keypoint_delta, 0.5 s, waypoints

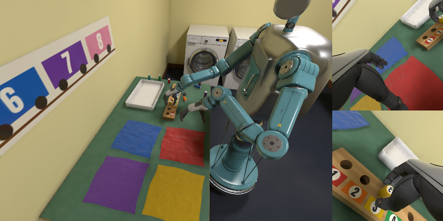R 37 774 967, 0 100 0, -98 0 20, 37, tips 15 21 125, 22 73 125, 4 73 125. L 151 625 639, 0 100 0, 98 0 -20, 96, tips 15 12 123, 21 -106 124, 4 -106 125. Base. Camera 818, 0 66 75, 100 -1 0

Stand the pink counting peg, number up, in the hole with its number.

R500485500504500499496500501t500500500i500501500m500501500 B500500500
